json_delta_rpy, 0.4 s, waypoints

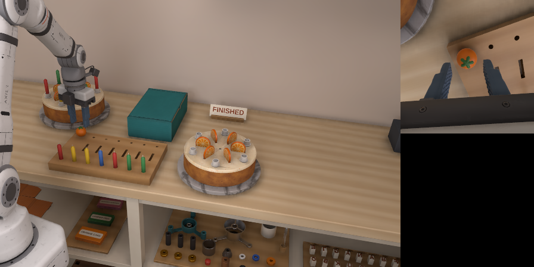R 528 123 83, -1 0 -100, -6 -100 0, 44. Base. Camera -398 -674 752, 80 32 -52, 39 -92 4

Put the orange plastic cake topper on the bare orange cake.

{"arm": {"position": {"x": -0.5, "y": 0.4, "z": -34.9}, "rotation": {"roll": 0.1, "pitch": 0.0, "yaw": 0.0}}, "base": {"forward": 0.1, "left": 0.0, "turn_left": 0.0}}
